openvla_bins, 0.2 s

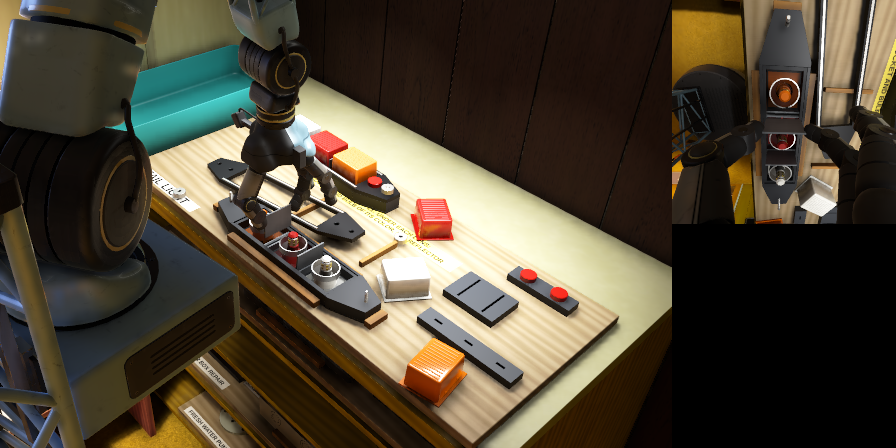R -99 -25 1243, -3 77 63, 74 -41 54, 52, tips 0 -39 176, 30 94 177, 0 37 178, -30 94 176. Base. Camera 827, 4 -80 -60

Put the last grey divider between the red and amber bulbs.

127 136 134 128 128 127 63 128 128 128 128 128 128 128 128 128 128 128 128 128 128 128
